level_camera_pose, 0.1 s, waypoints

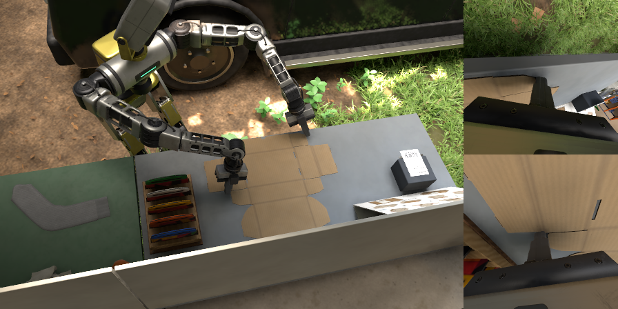R 51 1350 619, -11 94 -32, 96 18 20, 0. L 386 1349 892, 46 82 -34, 89 -41 19, 0. Base. Camera 2146, 4 87 50, 100 -5 0
R513838405489594468596518520000 L596837473546582466589459519000 B500500500

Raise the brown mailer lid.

R513838417490594468596518520000 L597840485545583466589459519000
